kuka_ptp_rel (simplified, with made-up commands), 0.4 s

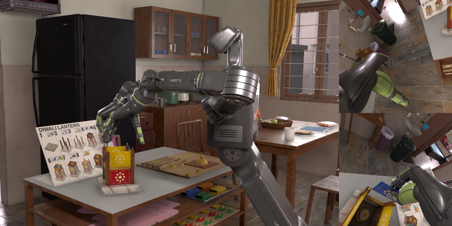R joints 101 22 -101 83 79 -49 33, 596 -4 269, 7 3 -100, 82 57 7, 0, tips 15 38 124, 24 52 125, 6 53 125, -10 42 56, -22 42 51. L joints 57 119 -46 135 96 -55 26, 314 400 326, 1 0 -100, -100 0 -1, 96, tips 15 12 123, 21 -106 124, 4 -106 125, -13 -107 122, -28 -104 102. Torso joints 449. Base. Camera -218 1554 574, 31 -94 -12, -95 -31 1

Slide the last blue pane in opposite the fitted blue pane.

R: PTP_REL {A1 -1.09, A2 0.03, A3 -0.28, A4 -0.05, A5 -0.91, A6 0.59, A7 0.88}
L: PTP_REL {A1 -0.02, A2 -0.03, A3 0.04, A4 0.01, A5 -0.02, A6 -0.03, A7 0.05}
